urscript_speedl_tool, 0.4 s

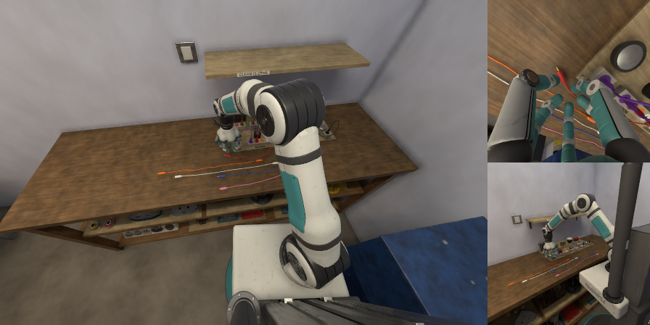R -70 650 561, 3 100 0, 100 -3 -9, 38, tips 0 -36 146, 18 -6 147, 14 18 147, -13 18 147, -17 -6 147. Base. Camera 723, 0 81 58, 100 0 0

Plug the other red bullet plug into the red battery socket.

speedl(in_tool([-0.021, -0.012, 0.057, 0.00, -0.02, 0.41]), a=5)
rq_move(193)
set_thumb([0.000, 0.000, 0.000])
set_index([0.000, 0.000, 0.000])
set_middle([0.000, 0.000, 0.000])
set_ring([0.000, 0.000, 0.000])
set_little([0.000, 0.000, 0.000])
set_base([0.000, 0.000, 0.000])
